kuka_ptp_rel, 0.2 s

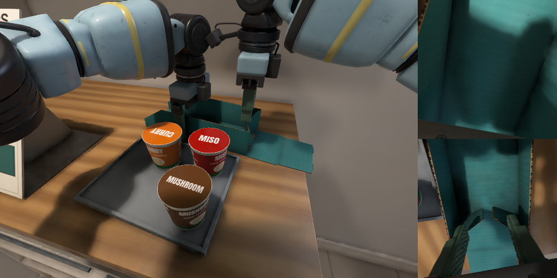R joints 144 10 -85 61 102 -106 -23, 605 -63 965, 0 -1 -100, 97 -24 0, 48. L joints 147 4 -112 49 118 -89 -71, 657 66 892, 0 0 -100, 93 -37 0, 108. Torso joints 248. Base. Head 3 38. Camera 246 4 1161, 79 4 -61, 5 -100 0

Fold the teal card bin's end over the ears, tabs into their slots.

R: PTP_REL {A1 2.07, A2 5.46, A3 -3.10, A4 6.70, A5 2.70, A6 -0.93, A7 -17.65}
R: GRIP(32.4)
L: PTP_REL {A1 0.16, A2 0.11, A3 0.04, A4 0.13, A5 0.03, A6 -0.05, A7 0.03}
L: GRIP(97.8)
SET_torso({t1 -1.0})
